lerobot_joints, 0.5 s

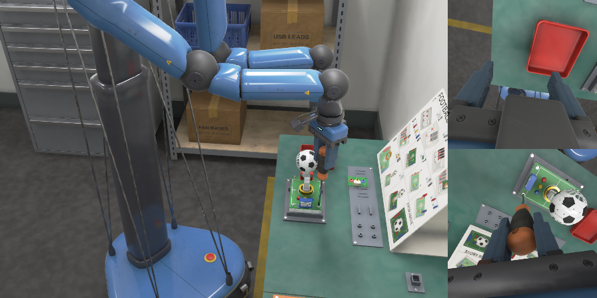R joints -38 44 48 0 -92 -36, 552 149 210, 0 0 -100, -96 27 0, 33. L joints 36 -5 103 0 -98 0, 342 409 114, 0 0 -100, 59 -81 0, 82. Torso joints 832. Base. Camera 1123 -775 1045, -57 56 -60, 72 70 -3
{"right_j1.pos": -37.8, "right_j2.pos": 43.9, "right_j3.pos": 48.0, "right_j4.pos": -0.1, "right_j5.pos": -92.1, "right_j6.pos": -36.4, "right_grip.pos": 35, "left_j1.pos": 36.2, "left_j2.pos": -5.0, "left_j3.pos": 102.8, "left_j4.pos": -0.2, "left_j5.pos": -97.6, "left_j6.pos": -0.1, "left_grip.pos": 88, "t1.pos": 832.0, "forward.pos": 0.0, "left.pos": 0.0, "turn_left.pos": 0.0}

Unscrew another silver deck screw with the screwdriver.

{"right_j1.pos": -37.8, "right_j2.pos": 43.4, "right_j3.pos": 49.1, "right_j4.pos": 0.1, "right_j5.pos": -92.6, "right_j6.pos": 31.1, "right_grip.pos": 0, "left_j1.pos": 36.2, "left_j2.pos": -5.1, "left_j3.pos": 102.8, "left_j4.pos": -0.2, "left_j5.pos": -97.6, "left_j6.pos": -0.1, "left_grip.pos": 88, "t1.pos": 832.0, "forward.pos": 0.0, "left.pos": 0.1, "turn_left.pos": 0.0}
